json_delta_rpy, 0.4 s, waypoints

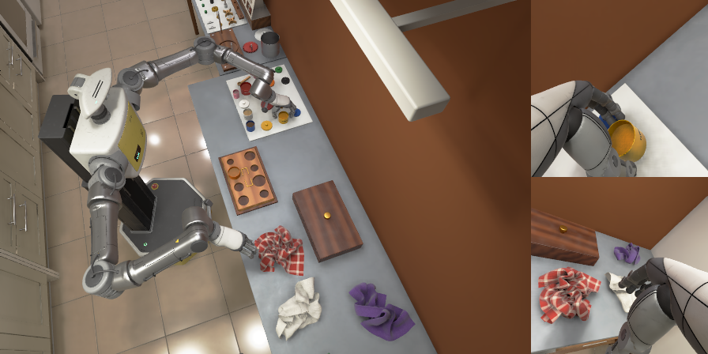R 577 -458 1116, 0 0 -100, 97 -26 0, 104, tips 9 -10 133, 25 112 135, 7 113 135, -11 113 131. L 756 273 895, 0 0 -100, -98 -21 0, 60, tips 12 -12 134, 26 -89 135, 7 -89 136, -11 -43 71. Base. Camera 723 -833 2366, -3 46 -89, 100 1 -3

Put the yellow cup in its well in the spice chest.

{"right": {"position": {"x": -0.2, "y": 0.2, "z": 0.0}}, "left": {"position": {"x": 0.0, "y": 0.8, "z": -0.3}, "grip": 0.50, "thumb": {"thumb_x": 1.0, "thumb_y": -5.0, "thumb_z": 0.0}, "index": {"index_x": 0.0, "index_y": 5.0, "index_z": 0.0}, "middle": {"middle_x": 0.0, "middle_y": 5.0, "middle_z": 0.0}, "ring": {"ring_x": 0.0, "ring_y": 0.0, "ring_z": 0.1}}}
